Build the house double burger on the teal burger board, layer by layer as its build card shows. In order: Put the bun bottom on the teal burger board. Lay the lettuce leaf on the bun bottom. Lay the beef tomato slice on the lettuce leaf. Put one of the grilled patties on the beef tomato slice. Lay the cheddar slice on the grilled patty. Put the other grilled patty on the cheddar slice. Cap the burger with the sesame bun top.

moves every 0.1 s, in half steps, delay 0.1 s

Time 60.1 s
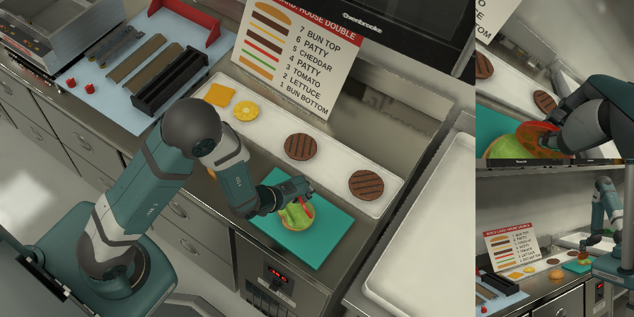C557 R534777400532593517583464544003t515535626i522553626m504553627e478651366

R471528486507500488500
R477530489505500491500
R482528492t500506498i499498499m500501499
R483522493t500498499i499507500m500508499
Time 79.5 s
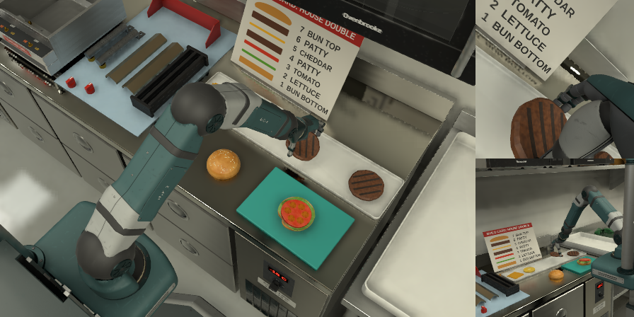C557 R540781448502600502574498568094t515491624i522599625m504601626e478663385

R488486421500510500500
R489490420500510500500
R488492421499512502500
R489494420499512502500
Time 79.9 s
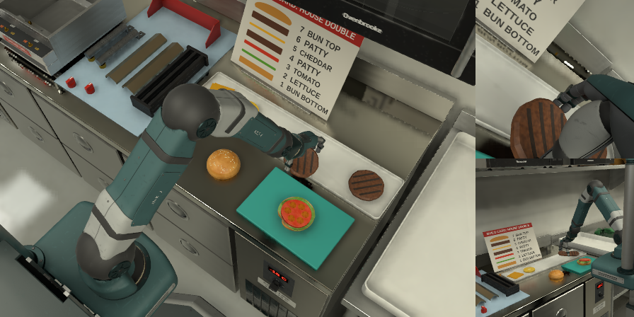C557 R538778431503600502578497562094t515491624i522599625m504601626e476655377

R488496417499512502500
R487498419500512500500
R488498421500512500500
R491500428497512501500
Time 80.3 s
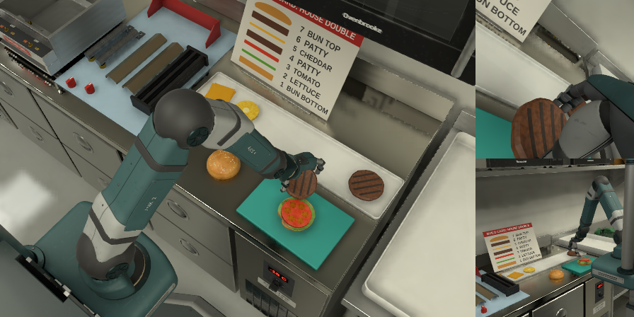C557 R535777414502600502584497554094t515491624i522599625m504601626e474650369

R493502436499510502500
R494510450500510500500
R496518463500508500500
R498524476
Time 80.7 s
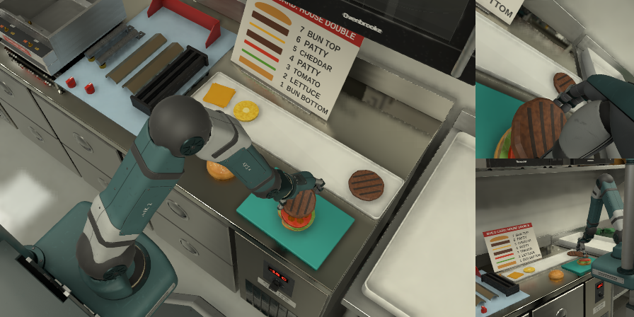C557 R533778402502600501588497548094t515491624i522599625m504601626e474648364

R499526486
R500526493
R501520498
R501512498500500500500
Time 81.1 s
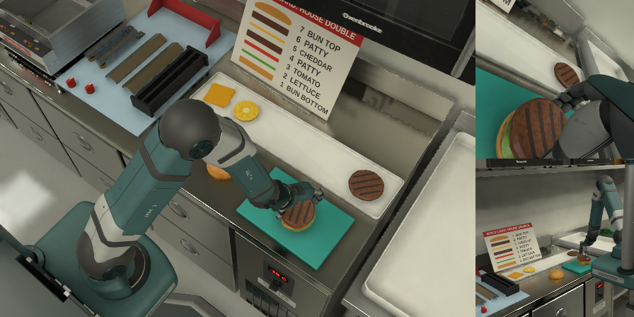C557 R533784397502600501589497545094t515491624i522599625m504601625e477651365

hold
hold
hold
Rt500505502i499496501m500501500
Rt500499500i499503499m500505499
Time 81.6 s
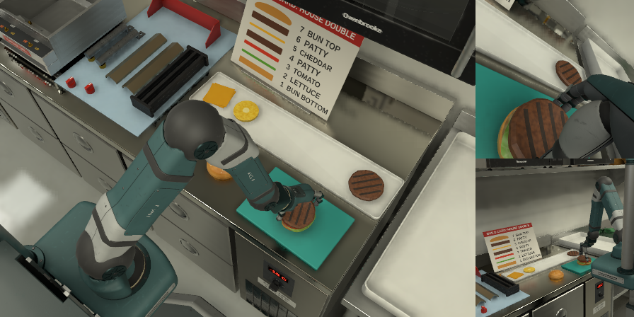C557 R533785397502600501589497545094t515491624i522599625m504601625e479652365

Rt500493497i499511497m500510497
Rt501491496i500512496m500510497
Ri500510496m500507497
Rt500496498i500504498
